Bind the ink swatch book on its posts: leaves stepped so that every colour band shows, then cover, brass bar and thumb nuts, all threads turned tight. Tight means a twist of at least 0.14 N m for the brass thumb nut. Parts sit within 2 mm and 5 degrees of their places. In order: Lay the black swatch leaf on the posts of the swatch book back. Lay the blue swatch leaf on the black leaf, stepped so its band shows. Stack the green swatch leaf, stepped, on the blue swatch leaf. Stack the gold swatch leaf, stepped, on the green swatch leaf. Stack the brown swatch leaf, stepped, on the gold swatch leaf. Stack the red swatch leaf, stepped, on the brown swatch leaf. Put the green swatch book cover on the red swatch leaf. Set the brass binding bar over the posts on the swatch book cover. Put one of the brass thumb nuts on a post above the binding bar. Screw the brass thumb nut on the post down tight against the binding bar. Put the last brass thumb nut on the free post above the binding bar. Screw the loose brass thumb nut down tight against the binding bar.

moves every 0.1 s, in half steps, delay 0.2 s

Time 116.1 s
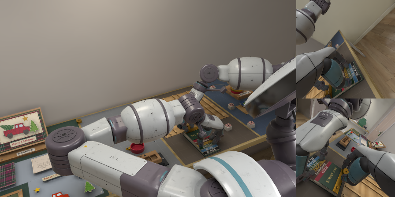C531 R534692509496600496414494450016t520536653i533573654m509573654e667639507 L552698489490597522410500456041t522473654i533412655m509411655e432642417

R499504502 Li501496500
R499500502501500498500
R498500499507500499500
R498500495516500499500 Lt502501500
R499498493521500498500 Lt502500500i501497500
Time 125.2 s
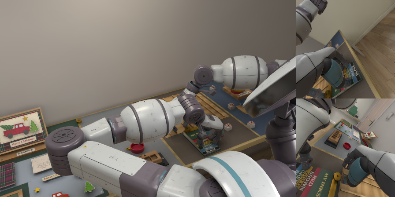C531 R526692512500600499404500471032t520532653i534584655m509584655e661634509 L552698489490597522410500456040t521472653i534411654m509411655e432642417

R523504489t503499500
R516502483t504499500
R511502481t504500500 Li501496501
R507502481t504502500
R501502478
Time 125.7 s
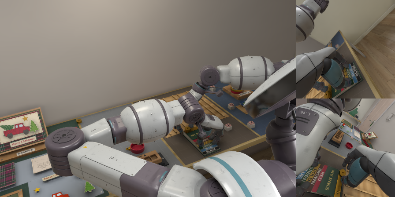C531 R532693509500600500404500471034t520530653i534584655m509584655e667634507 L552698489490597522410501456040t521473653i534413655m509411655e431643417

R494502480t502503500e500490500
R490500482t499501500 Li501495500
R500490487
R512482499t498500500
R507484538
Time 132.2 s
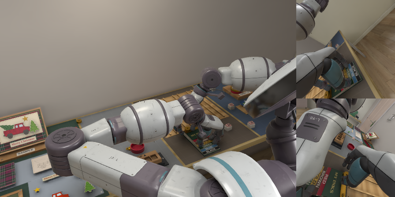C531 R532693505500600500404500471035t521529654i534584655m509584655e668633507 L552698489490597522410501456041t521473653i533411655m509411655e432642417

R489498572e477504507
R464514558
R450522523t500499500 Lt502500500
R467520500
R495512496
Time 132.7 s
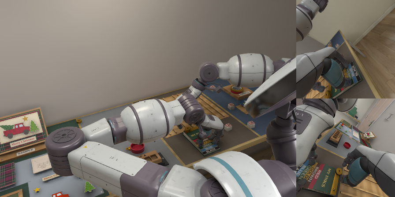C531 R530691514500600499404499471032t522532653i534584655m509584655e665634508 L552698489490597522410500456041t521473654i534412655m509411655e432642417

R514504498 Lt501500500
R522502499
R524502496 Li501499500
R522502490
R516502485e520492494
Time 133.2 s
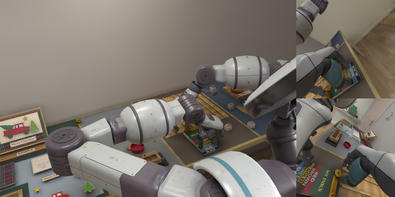C531 R528693513500600499404500471032t522531653i534584655m509584655e663635508 L552698489490597522410501456041t521473654i534412655m509411655e432642417

R512502484 Lt501500499
R507502481
R501504478
R494502480
R491500481t500502500 Li500499501
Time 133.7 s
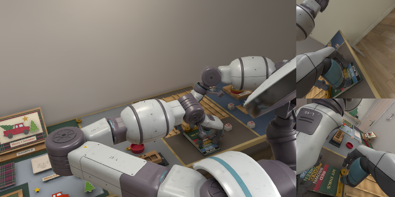C531 R533693509500600500404500471033t521531653i534584655m509584655e668634507 L552698489490597522410501456041t521473653i534411654m509411655e432642417

R500490485t500503499 Lt501498501
R511482496t500504499
R513494524e508494497 Lt502498501
R510516546
R504520539t500499500
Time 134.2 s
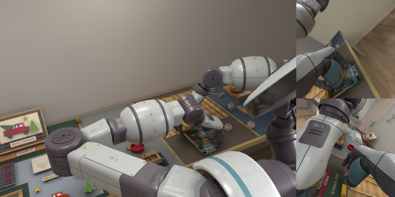C531 R533691504500600500404500471032t521532653i534584655m509584655e669633507 L552698489490597522410501456041t521472653i534411655m509411655e431642417

R501510518
Li501499500
R499502502
hold
hold
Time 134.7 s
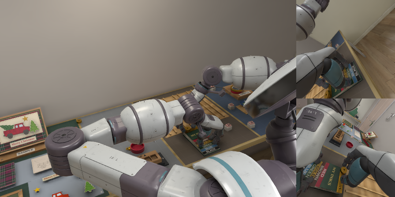C531 R534693511500600499404500471032t521531653i534584655m509584655e669634507 L552698489490597522410501456040t521472653i534411655m509411655e432642417

R498496504
R499488502
R499476497
R498474495 Li500500501
R498496495
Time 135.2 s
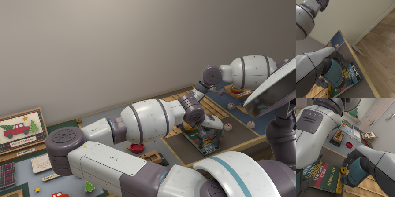C531 R534692511500600499404500471032t521531653i534584655m509584655e669634507 L552698489490597522410500456040t521472653i534411654m509411655e432642417

R498522495 Lt502500500
R499528497e500504500 Li501500500
R500518500
R499508502
hold
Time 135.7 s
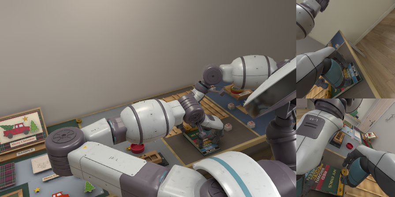C531 R534692509500600499404500471032t521531653i534584655m509584655e669634507 L552698489490597522410501456040t521473653i533412655m509411655e432642417

Lt501499500
hold
hold
R491490516
R479482528
R459496523
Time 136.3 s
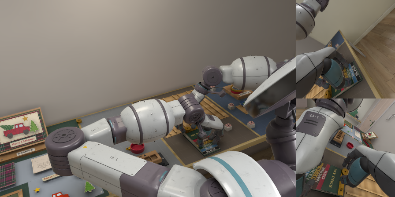C531 R534692509500600499404500471032t521531653i534584655m509584655e669634507 L552698489490597522410501456041t521473653i534412655m509411655e432642417

R448514507
R468518498e470502508
R495512497e497498501
R516506499e515500496 Li500501500
R525504498t501500501e528502493
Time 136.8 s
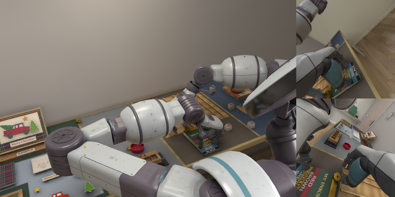C531 R525692512500600499404500471032t521531653i534584655m509584655e660634509 L552698489490597522410501456040t522472653i534411655m509411655e432642417

R525504494e530500492
R524504487e523500493
R517502482t504500500e520500494
R514502480e518498495
R507502479t504502500e508498497
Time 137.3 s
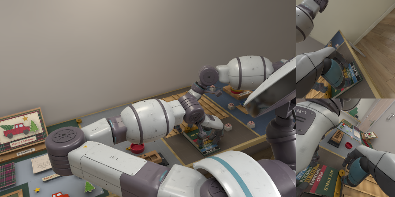C531 R531693510500600500404500471034t519530654i534584655m509584655e666634508 L552698489490597522410500456041t521473653i534412654m509411655e432642417

R500502480t503504500e503498499
R494502480e497496501 Li500500501
R491500481t501503499
R500488485t500502499
R511482496t499500499
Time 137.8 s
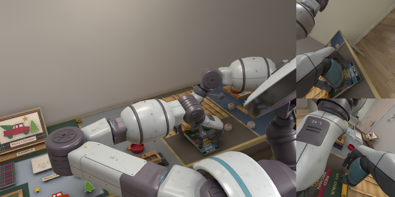C531 R532693504500600500404500471032t524532654i534584655m509584655e668633507 L552698489490597522410501456041t521473653i533412655m509411655e432642417

R513496524t498498500
R510516546497500501500 Li501500500
R504520539
R501510518
R500504504t499500500
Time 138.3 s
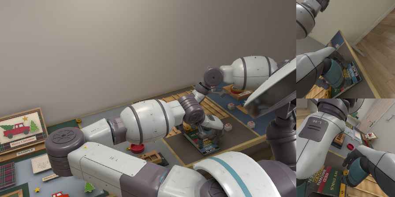C531 R534692508499600499404499471032t522532653i534584655m509584655e670634506 L552698489490597522410501456040t521473653i533412655m509411655e431643417

hold
hold
hold
R490488517e485486504
R478478529501500498500
R459492523
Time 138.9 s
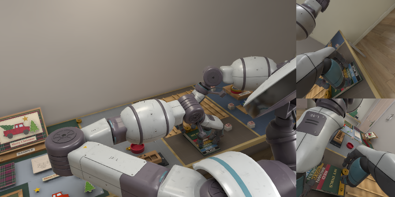C531 R534693509499600499404499471032t521532653i534584655m509584655e670635506 L552698489490597522410501456040t522472653i534412655m509411655e432642417

R448514507
R468520498
R495512496
R516506494
R523504497
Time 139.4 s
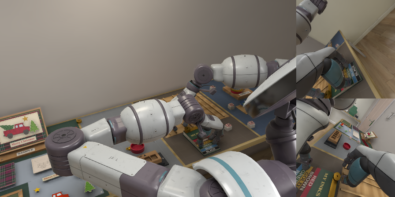C531 R525692512500600499404500471032t521532653i534584655m509584655e660634509 L552698489490597522410501456040t522472653i534411655m509411655e432642417

R525504494t503498501e523494493
R521504488t504498501
R516502483t505499501
R513504482
R507504481t505502500
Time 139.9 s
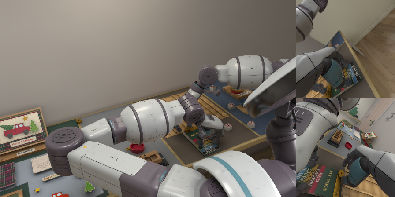C531 R530692510500600500404500471033t518530653i534584655m509584655e666633508 L552698489490597522410501456040t522472653i534412655m509411655e432642417

R500504480
R494502480t502504499
R493500481
R502488486t499502499
R512480497t498500500
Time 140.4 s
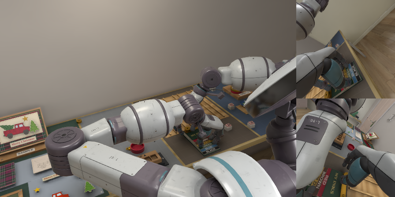C531 R532693505500600499404500471033t524530654i534584655m509584655e668633507 L552698489490597522410501456040t522472653i534412655m509411655e432642417

R505484537t498499500e503490499
R489498572e484500506 Lt501500500
R464512558t499500500e457508513 Lt501500500i500499501
R451522521t499500500e449510514
R466516498
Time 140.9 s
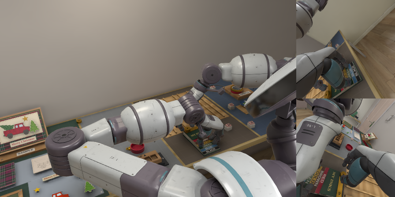C531 R532689510500600499404500471032t522532653i534584655m509584655e667632507 L552698489490597522410501456040t521473653i534412654m509411655e432642417

R494512493
R515506496 Li501499500
R523504497
R525504494
R523504489t504498501
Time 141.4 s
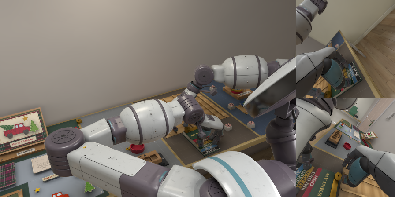C531 R527692512500600499404500471031t519533653i534584655m509584655e662634509 L552698489490597522410501456040t521472653i533412655m509411655e431642417

R516504483
R511504481t505500501
R505504480
R500504480t504503500e503492499
R496502480
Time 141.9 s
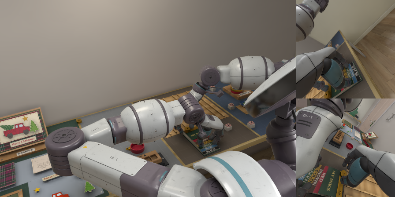C531 R532692508500600500404500471035t521529654i534584655m509584655e667634507 L552698489490597522410501456040t521473653i534412654m509411655e432642417

R492498483t501504499 Li501498501
R501488487t499502499
R513482495t497500500
R515496520 Li500498501
R509516544t498499500
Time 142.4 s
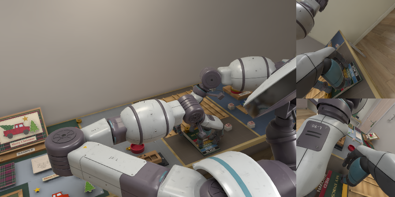C531 R532691503500600499404500471031t524533653i534584655m509584655e668632507 L552698489490597522410501456040t521472653i534412655m509411655e432642417

R504520539 Lt501500501
R500510520
hold
R499502502 Li501498500
hold
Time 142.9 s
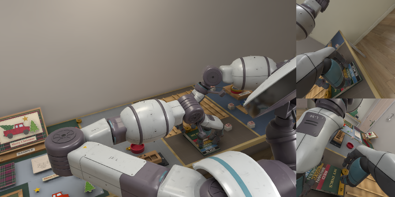C531 R534692509500600499404500471032t521532653i534584655m509584655e669634507 L552698489490597522410501456040t521472653i533412655m509411655e431642417

Lt501501500
R497500505
R491490516e495490502
R479484526e480486506 Lt501501500
R460496521e459494512
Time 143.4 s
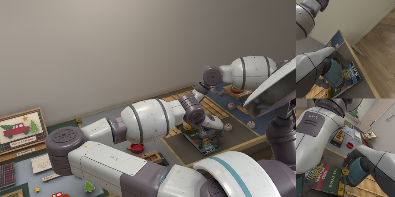C531 R534692509500600499404500471032t521532653i534584655m509584655e669634507 L552698489489597522410500456040t521472653i534412654m509411655e432642417

R448514507500500500500e457504513
R467518496
R496510494 Li501498501
R516506494
R524506496t502500500
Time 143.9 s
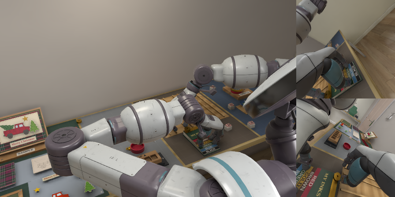C531 R525692512500600499404500471032t521531653i534584655m509584655e661633509 L552698489490597522410501456040t521472653i534411654m509411655e432642417

R523506493t504499501 Lt501501500
R521506488t506499501
R516506483
R511504481t507501500
R505504480t506503500
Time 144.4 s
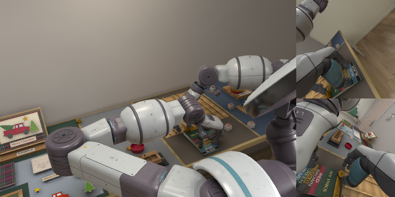C531 R530692510500600500404500471034t518530653i534584655m509584655e666634508 L552698489490597522410501456040t521473653i534412655m509411655e432642417

R499504482t504504499 Li501497501
R495502482t502505499e500492500
R494500484
R502490486t500504499
R513480495t498502500
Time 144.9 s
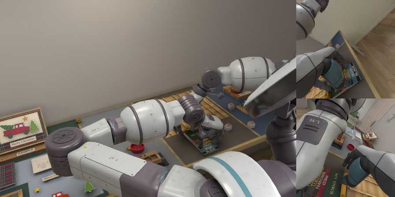C531 R532693505500600500404500471034t525530654i534584655m509584655e667633507 L552698489490597522410501456040t521473653i534412655m509411655e431643417

R507484536t497499500
R490498570e487504505 Lt501501501
R465514557t498498500e459506512
R448520522e449506514 Li501496501
R466518498
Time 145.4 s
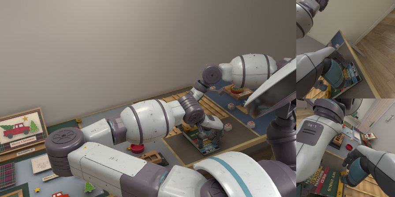C531 R532690510500600499404499471031t523533653i534584655m509584655e667633507 L552698489490597522410501456040t521473653i534412655m509411655e431643417

R497512492
R518506495 Lt500502500
R524504496
R523504493t503499501 Li501497500
R519506487t505499501
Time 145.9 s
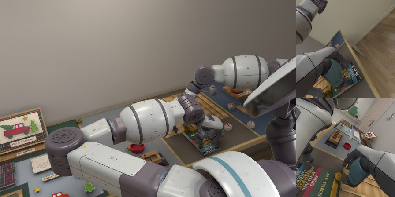C531 R527692511500600499404500471031t519533653i534584655m509584655e662634509 L552698489490597522410501456040t522472653i534412655m509411655e432642417

R514506484
R510504483t506501501
R507504481t506502500
R500504480t505504500e510494498
R496504480e500492500
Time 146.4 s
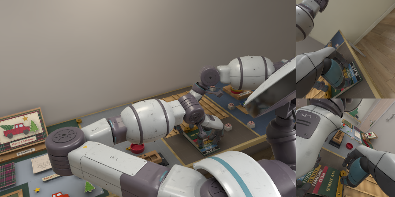C531 R531692508500600500404500471035t520528654i534584655m509584655e667634507 L552698489490597522410500456040t521473653i534412654m509411655e432642417

R492500483t501505499
R502488486t499504499
R515482491t497501499
R518496519t497499500
R510516544 Lt500502501
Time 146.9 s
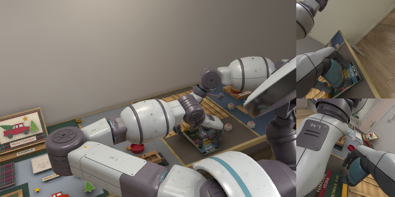C531 R531692503500600500404500471031t525533653i534584655m509584655e668632507 L552698489490597522410501456040t521472653i534411654m509411655e432642417

R503520541 Li500497502
R500510520t499499500
hold
hold
Lt501502500
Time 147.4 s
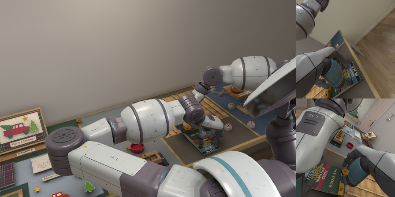C531 R534693509500600499404500471032t522532653i534584655m509584655e669634507 L552698489490597522410501456040t521473654i533412655m509411655e432642417

Li501497500
R497502505
R489490515e492490503 Li501496500
R478482525499500502500e480488506
R460494521e462494511
R448514507
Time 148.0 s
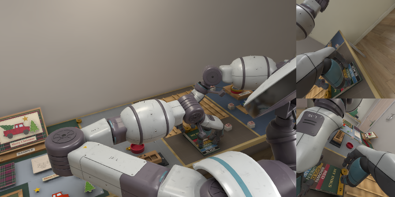C531 R533692510500600499404500471032t521532653i534584655m509584655e669634507 L552698489490597522410501456041t521473653i533412655m509411655e432642417

R466520498
R496512494 Lt502502500i501497501
R518506495
R524506496
R523504493t504499501
